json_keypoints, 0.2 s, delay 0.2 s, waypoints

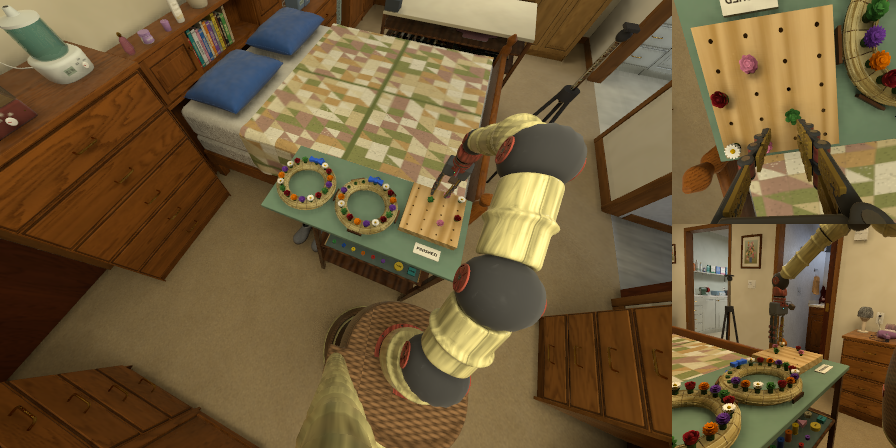R 704 -86 905, -1 1 -100, 24 97 0, 42. Base. Camera 41 207 1717, 43 12 -90, 26 -97 0
{"arm": {"points": [705.0, -87.2, 1025.4, 696.6, -116.4, 905.3, 711.6, -56.4, 905.6]}, "base": [0.0, 0.0, 0.000]}

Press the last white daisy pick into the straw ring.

{"arm": {"points": [718.4, -175.2, 1025.4, 710.2, -205.8, 905.7, 725.8, -145.9, 905.2]}, "base": [-0.1, -0.1, 0.000]}
